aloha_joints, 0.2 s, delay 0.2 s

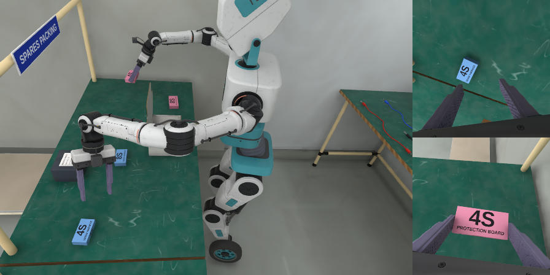R joints 93 46 -93 76 -101 62 -153, 678 -307 170, 50 5 -87, 11 -99 0, 109. L joints 107 52 -118 71 86 -89 -32, 525 504 149, -6 34 -94, -76 -63 -18, 76. Torso joints 361. Base. Camera 143 1026 927, 4 -76 -65, -99 -13 10
[1.871, 0.910, -2.055, 1.244, 1.503, -1.557, -0.555, 0.59, 1.621, 0.806, -1.625, 1.322, -1.761, 1.089, -2.675, 0.86, 0.361, 0.000, 0.000, 0.000]

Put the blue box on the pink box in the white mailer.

[1.729, 0.749, -2.127, 1.019, 1.395, -1.463, -0.998, 0.59, 1.621, 0.807, -1.625, 1.324, -1.761, 1.088, -2.674, 0.84, 0.362, 0.000, 0.000, 0.000]
